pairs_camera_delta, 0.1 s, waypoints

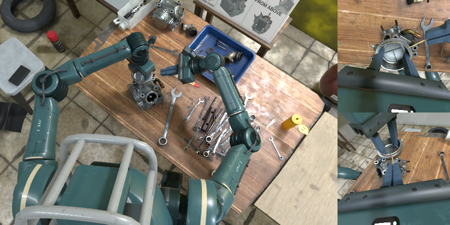R -19 -158 1033, -89 11 45, 3 -95 31, 1. L -106 -154 1037, -3 31 95, 70 68 -20, 47. Base. Camera 1098, 2 -31 -95

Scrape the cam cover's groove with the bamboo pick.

R: position x=-1 y=+0 z=+0 rotation rx=+0.1 ry=-0.2 rz=+0.7 grip=-1 | L: position x=+1 y=+1 z=+0 rotation rx=+0.0 ry=+2.1 rz=+6.0 grip=+3 | base forward=+0 left=+0 turn_left=+0.0
